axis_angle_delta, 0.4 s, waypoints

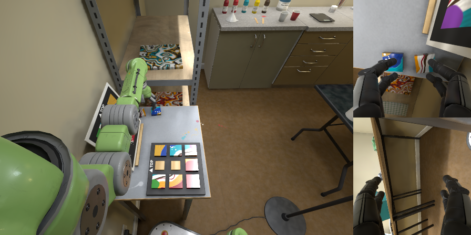R -13 -261 668, -90 -26 -36, 35 10 -93, 126, tips 18 -74 147, 18 74 147, -18 74 147, -18 -74 147. L 622 406 909, 0 -1 -100, -51 86 0, 65, tips 18 41 147, 18 -40 147, -18 -40 146, -18 41 147. Base. Head 20 51. Camera 104 27 1583, 59 22 -78, 35 -94 0

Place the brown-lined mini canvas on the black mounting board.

right position: 0.0 0.0 0.0
left position: -1.1 4.1 -0.9; rotation: 0.04 0.00 1.00 7.9; gripper: 6.6; thumb: 0.0 0.0 0.0; index: 0.0 0.0 0.0; middle: 0.0 0.1 -0.1; ring: 0.0 0.0 0.0
base: 0.0 0.0 0.0
head: -0.2 0.0
